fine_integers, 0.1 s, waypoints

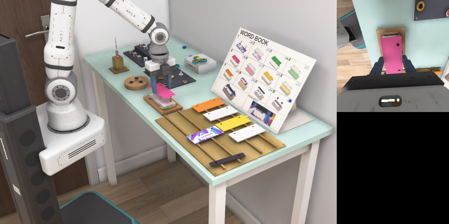R 362 -223 68, 0 0 -100, 96 -29 0, 53. Base. Camera -639 -1231 810, 61 60 -51, 68 -73 -4
36155,-22267,6810,25254,18683,4,5281,0,0,0

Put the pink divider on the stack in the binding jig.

36158,-22266,6293,25222,18713,2,5251,0,0,0
